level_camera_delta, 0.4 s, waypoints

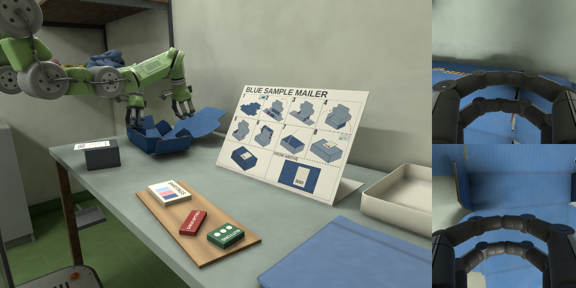R -141 221 1227, 8 96 29, -56 -19 80, 0, tips 18 -7 130, 18 4 130, -18 6 131, -18 -5 130. L -379 274 1272, -8 95 -29, -56 20 80, 0, tips 19 5 130, 18 -4 130, -18 -7 129, -18 3 127. Base. Camera 1141, -1 27 96, 100 2 0

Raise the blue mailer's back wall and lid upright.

R542542497503500497501t500500499i500500499m500498498r500501498 L499506499498500501500t500486491i500520485m500520486r500483489 B500500500
